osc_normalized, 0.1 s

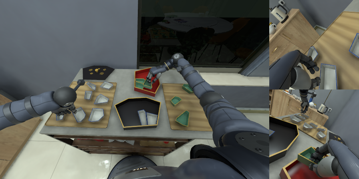R 564 -265 884, -13 31 -94, 24 93 27, 0, tips 14 41 124, 23 55 125, 6 54 125, -10 43 56, -22 42 51. L 475 247 878, -2 -3 -100, -53 -85 3, 13, tips 15 -33 124, 24 -61 125, 6 -62 125, -10 -40 66, -21 -39 59. Base. Head -16 49. Camera 125 -21 1371, 63 -18 -75, -27 -96 0

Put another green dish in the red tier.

[0.000, 0.000, 0.000, 0.000, 0.000, 0.000, 1.00, 0.000, 0.000, 0.000, 0.000, 0.000, 0.000, 0.000, 0.000, 0.000, 0.000, 0.000, 0.000, 0.000, 0.000, 0.000, 0.022, 0.062, 0.000, -0.014, 0.008, 0.105, 0.72, 0.000, 0.000, 0.000, 0.000, 0.000, 0.000, 0.000, 0.000, 0.000, 0.000, 0.000, 0.000, 0.000, 0.000, 0.000, 0.000, 0.000, 0.000, 0.000, 0.000]
